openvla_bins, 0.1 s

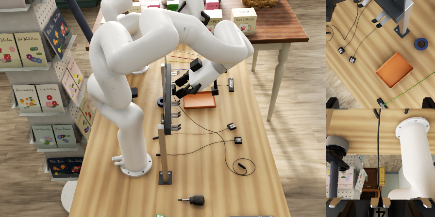R 66 -77 1168, -75 48 46, -2 68 -74, 58. L 114 -296 1278, 5 91 41, -69 -27 67, 89. Camera 1017, -6 -74 -67

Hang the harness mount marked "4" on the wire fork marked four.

133 125 124 128 128 128 166 128 128 128 128 128 128 255
